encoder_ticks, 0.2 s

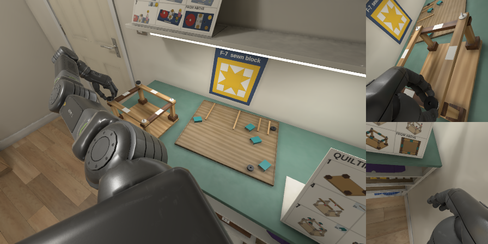R joints 119 101 -112 137 -105 82 -133, 277 -376 204, -25 4 -97, 95 -16 -26, 96, tips 15 -12 123, 21 106 124, 4 106 125, -13 107 122, -28 104 102. L joints -59 66 101 27 86 -106 -102, -18 785 170, 0 -1 -100, -95 31 0, 18, tips 17 -31 124, 24 -64 125, 7 -64 125, -10 -42 56, -22 -42 51. Torso joints 365. Base. Head 62 46. Camera 27 73 618, 33 61 -72, 88 -47 0
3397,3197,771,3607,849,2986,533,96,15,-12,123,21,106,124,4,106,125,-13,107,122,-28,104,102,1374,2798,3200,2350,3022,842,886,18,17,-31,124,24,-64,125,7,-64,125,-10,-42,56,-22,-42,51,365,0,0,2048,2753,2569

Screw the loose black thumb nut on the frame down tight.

3398,3196,771,3607,849,2986,533,96,15,-12,123,21,106,124,4,106,125,-13,107,122,-28,104,102,1382,2784,3198,2374,3021,852,913,3,17,-54,116,22,-52,121,6,-53,121,-11,-42,56,-22,-42,51,365,0,0,2048,2754,2569
